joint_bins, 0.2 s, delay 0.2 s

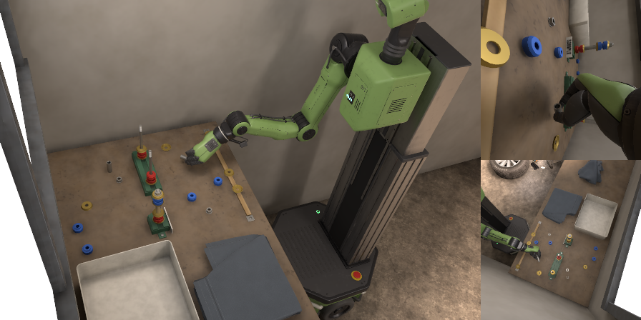R joints 11 -1 101 -58 -59, 601 -186 835, 48 -51 -72, 73 68 0, 3, tips 15 34 124, 16 60 125, 6 45 62, -10 43 56. Torso joints 687. Base. Camera 1004 919 2109, -33 -60 -73, -92 37 11

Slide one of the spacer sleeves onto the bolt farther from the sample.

137 131 126 121 152 0 128 128 128 128 128 128 128 128 128 128 128 128 128 128 128 128
